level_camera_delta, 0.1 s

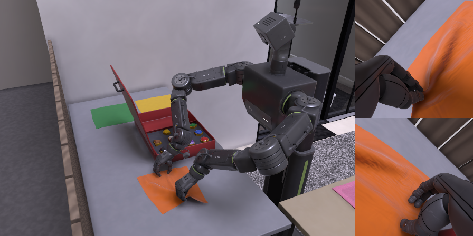R -80 938 1091, 0 100 -1, -95 -1 -30, 28, tips 13 19 104, 18 60 105, 4 60 105, -11 58 102, -24 59 92. L 7 910 916, -1 100 -1, 95 1 31, 0, tips 14 -35 104, 17 -43 106, 4 -40 106, -11 -39 102, -23 -40 92. Base. Camera 951, -1 51 86, 100 2 0

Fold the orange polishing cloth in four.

R500504501500500500491t500507499i500497500m500498500r500497500l500498500 L500500500t502478490i499513494m500507496r500500500l500500500 B500500500
